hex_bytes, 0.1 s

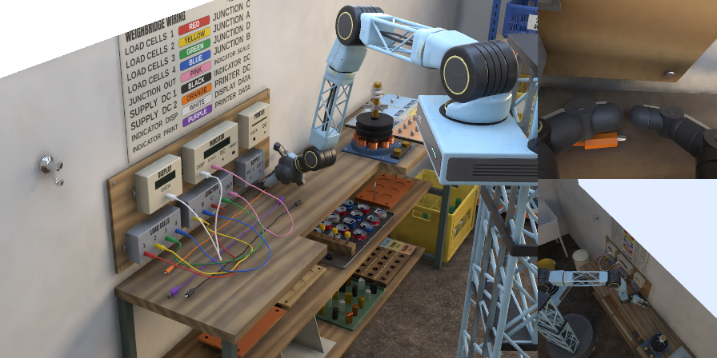R 4 1226 2426, -60 57 56, 59 -16 79, 4, tips 0 -16 157, 30 123 159, 0 11 158, -30 119 162. Base. Camera 2041, 0 45 89, 100 -1 0

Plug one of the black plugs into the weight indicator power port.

7CB8097C8800800800F3580080080080080080080080080080080F7F8800800800
